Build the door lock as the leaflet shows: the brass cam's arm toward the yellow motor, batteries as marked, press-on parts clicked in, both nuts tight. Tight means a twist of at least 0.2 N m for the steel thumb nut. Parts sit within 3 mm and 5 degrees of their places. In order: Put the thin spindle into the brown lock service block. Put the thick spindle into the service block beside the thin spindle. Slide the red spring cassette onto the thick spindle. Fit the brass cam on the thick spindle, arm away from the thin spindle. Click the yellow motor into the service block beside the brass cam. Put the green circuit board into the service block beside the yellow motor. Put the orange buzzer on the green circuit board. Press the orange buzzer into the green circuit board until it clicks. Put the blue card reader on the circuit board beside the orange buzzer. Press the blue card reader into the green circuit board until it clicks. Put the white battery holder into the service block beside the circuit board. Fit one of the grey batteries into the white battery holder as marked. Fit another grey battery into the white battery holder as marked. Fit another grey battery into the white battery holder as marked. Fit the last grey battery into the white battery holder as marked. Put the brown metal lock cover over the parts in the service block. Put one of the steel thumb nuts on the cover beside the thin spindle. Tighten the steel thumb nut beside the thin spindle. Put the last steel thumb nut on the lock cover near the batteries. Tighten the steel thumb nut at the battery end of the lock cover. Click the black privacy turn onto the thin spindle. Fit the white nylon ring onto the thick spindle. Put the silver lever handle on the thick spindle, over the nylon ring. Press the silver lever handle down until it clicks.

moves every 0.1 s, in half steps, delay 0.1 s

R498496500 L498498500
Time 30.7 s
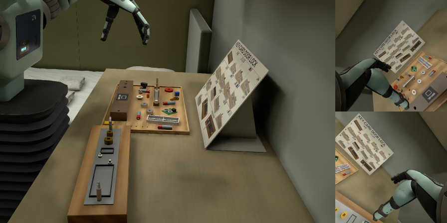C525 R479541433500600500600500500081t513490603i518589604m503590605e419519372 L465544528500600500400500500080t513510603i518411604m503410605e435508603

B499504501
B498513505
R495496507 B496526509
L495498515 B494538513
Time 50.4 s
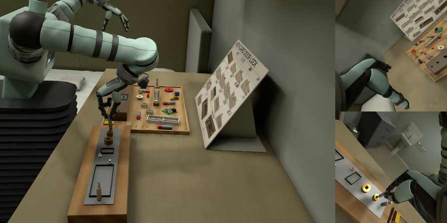C525 R466600447498600499400498496000t512532604i514546605m505537555e422540436 L446566601500600500401500486080t513510603i518411604m503410605e406522671

R502508504496520509500
R499502503
R496500502
R496500500
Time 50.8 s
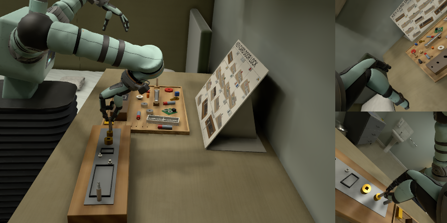C525 R466602447494600498400494505000t512532604i514546605m505537555e424541437 L446566601500600500401500486080t513510603i518411604m503410605e406522671

R496500502
R498500501
R498500501
hold
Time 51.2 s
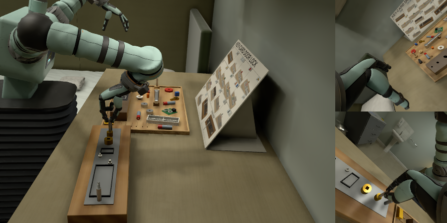C525 R466603447494600498400494505000t512532604i514546605m505537555e424541437 L446566601500600500401500486080t513510603i518411604m503410605e406522671

hold
hold
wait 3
R498504501500502500500
R498510501
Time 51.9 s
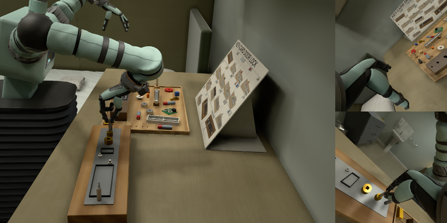C525 R466604447494600498400494506000t512532604i514546605m505537555e425541437 L446566601500600500401500486080t513510603i518411604m503410605e406522671

R498508501
R498504501500500500500
R498500501
hold
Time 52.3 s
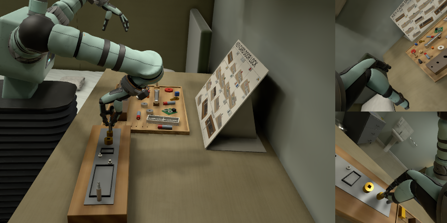C525 R466606447493600498400493506000t512532604i514546605m505537555e425542437 L446566601500600500401500486080t513510603i518411604m503410605e406522671

hold
R496498502
hold
hold
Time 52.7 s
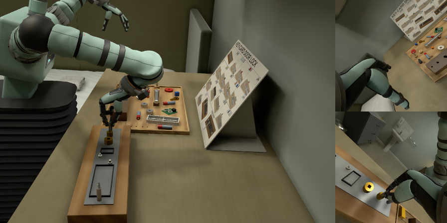C525 R466606447493600498400493506000t512532604i514546605m505537555e425542437 L446566601500600500401500486080t513510603i518411604m503410605e406522671

hold
Rt501504499i500496499
Rt500501500i500499500
Rt500499500i500501500
Rt500498500i500501500
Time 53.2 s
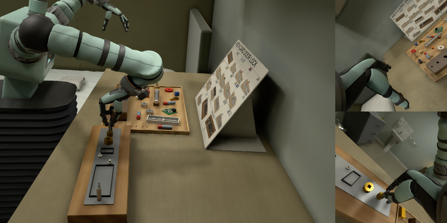C525 R466606447493600498400493506000t512532604i514547606m505537555e425542437 L446566601500600500401500486080t513510603i518411604m503410605e406522671

Rt500498500i500502500
Rt500497500i500503500
Rt500496500i500504500
Ri499504500m500499502
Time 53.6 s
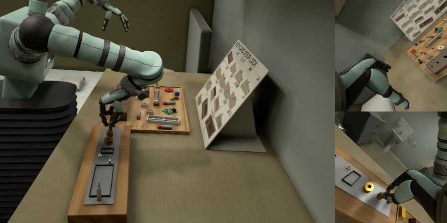C525 R466606447493600498400493506002t512529604i514549606m505537555e425542437 L446566601500600500401500486080t513510603i518411604m503410605e406522671

Rt501498500m500500504
Rt501499500m500500503
R498488501m500500502
R498474501m500500502
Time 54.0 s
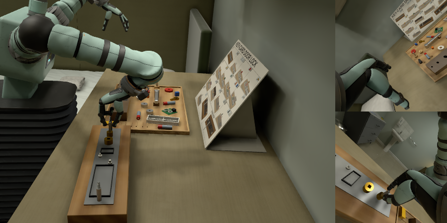C525 R466606447493600498400493506006t512526604i513553606m505537558e425542437 L446566601500600500401500486080t513510603i518411604m503410605e406522671

R498468501t500499500
R496472502m500500502
R496482502m500500502
R498490501m500500502
